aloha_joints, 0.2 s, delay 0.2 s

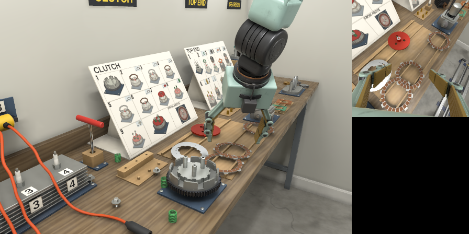R joints 22 45 116 -100 15 -46, 751 -387 883, 24 -37 -90, -85 -52 -2, 135. Torso joints 156. Camera 481 374 1250, 50 -79 -36, -84 -54 2
[0.389, 0.782, 2.017, -1.740, 0.257, -0.806, 0.77, 0.156]

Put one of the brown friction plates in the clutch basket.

[0.388, 0.820, 2.016, -1.875, 0.266, -0.665, 0.74, 0.156]
